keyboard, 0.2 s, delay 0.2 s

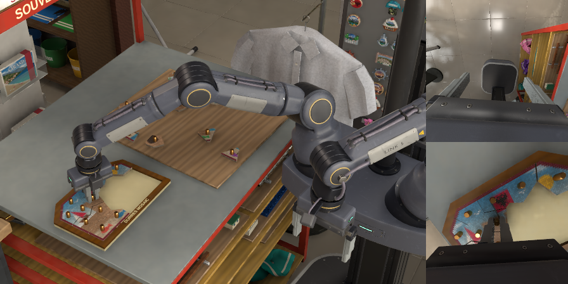R -353 1249 1297, -9 99 13, 82 0 57, 10. L 217 1045 935, 0 100 0, -78 0 62, 110. Base. Camera 1281, -1 63 77, 100 1 0

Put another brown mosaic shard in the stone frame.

R> w1 z13
